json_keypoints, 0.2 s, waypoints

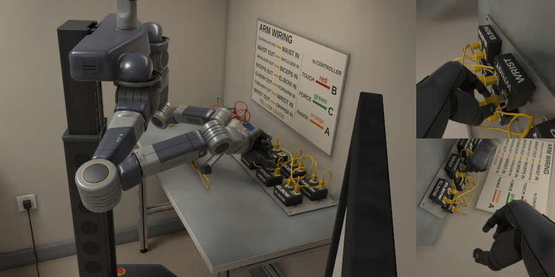R 455 -240 1053, 85 0 -53, 0 100 0, 19, tips 15 23 124, 15 71 125, 6 43 74, -10 40 66, -21 39 59. L 519 84 879, 75 27 -60, -34 94 0, 2, tips 16 -35 124, 16 -60 125, 7 -45 63, -10 -43 56, -22 -42 51. Base. Camera 222 -1323 1637, 4 90 -43, 100 -3 3
{"right": {"points": [353.0, -240.0, 1116.6, 454.4, -259.8, 1052.5, 454.6, -220.9, 1052.6], "thumb": [15.1, 23.1, 124.4], "index": [15.2, 70.6, 125.5], "middle": [6.2, 43.3, 74.1], "ring": [-9.8, 40.4, 65.8], "little": [-21.5, 39.3, 59.1]}, "left": {"points": [429.1, 51.5, 951.3, 515.3, 94.4, 878.8, 522.9, 73.4, 878.8], "thumb": [15.6, -35.2, 124.1], "index": [15.8, -60.1, 125.2], "middle": [6.7, -45.0, 62.8], "ring": [-10.2, -42.8, 55.6], "little": [-22.1, -41.5, 50.7]}, "base": [0.0, 0.0, 0.000]}

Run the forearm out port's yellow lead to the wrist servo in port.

{"right": {"points": [353.2, -240.0, 1116.5, 454.6, -259.7, 1052.4, 454.7, -220.9, 1052.5], "thumb": [14.7, 22.7, 124.3], "index": [14.7, 70.3, 125.5], "middle": [6.1, 43.5, 74.0], "ring": [-9.9, 40.5, 65.6], "little": [-20.9, 39.7, 58.4]}, "left": {"points": [428.1, 51.9, 947.9, 514.6, 93.7, 875.3, 521.4, 74.9, 875.4], "thumb": [17.3, -56.2, 116.2], "index": [19.1, -38.2, 116.3], "middle": [6.6, -45.2, 63.3], "ring": [-10.6, -42.3, 56.2], "little": [-21.8, -41.5, 50.7]}, "base": [0.0, -0.1, 0.000]}
